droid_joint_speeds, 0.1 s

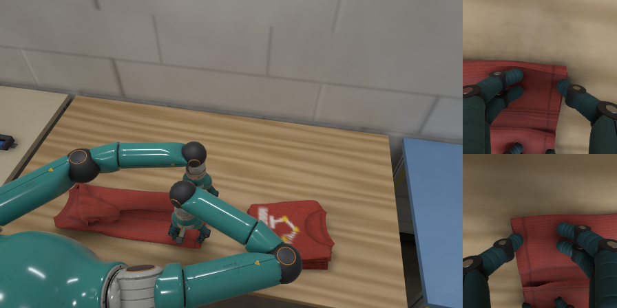R joints 66 80 -32 141 88 -97 -21, 347 -238 21, 0 1 -100, -10 99 1, 39, tips 0 -29 145, 12 28 146, -12 28 147. L joints 127 -4 -81 40 -84 85 -13, 483 -226 22, 1 0 -100, 11 -99 0, 40, tips 0 29 146, 12 -28 146, -12 -28 147. Torso joints 367. Base. Camera -154 -503 1049, 63 17 -76, 25 -97 -1

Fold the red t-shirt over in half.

[0.00, 0.00, 0.00, 0.00, 0.00, 0.00, 0.00, 0.69, 0.000, 0.000, 0.000, 0.000, 0.000, 0.000, 0.000, -0.013, -0.001, -0.03, -0.02, -0.02, -0.02, -0.01, -0.02, -0.01, 0.69, 0.000, -0.014, 0.002, 0.000, 0.000, 0.000, 0.000, 0.018, 0.000, 0.000, 0.000, 0.000, 0.00]
